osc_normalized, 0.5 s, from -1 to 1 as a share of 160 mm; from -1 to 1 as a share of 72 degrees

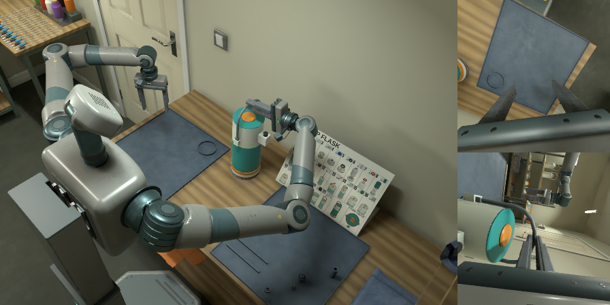R 702 1 394, -5 99 -12, -6 12 99, 10. L 520 385 257, 1 -1 -100, -57 82 -1, 90. Base. Camera -221 -744 1393, 50 46 -73, 69 -72 1

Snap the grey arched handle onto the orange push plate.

[-0.002, -0.009, 0.086, 0.015, -0.006, -0.003, 1.00, 0.004, 0.001, -0.003, 0.000, 0.000, 0.000, -0.41, 0.000, 0.000, 0.000]
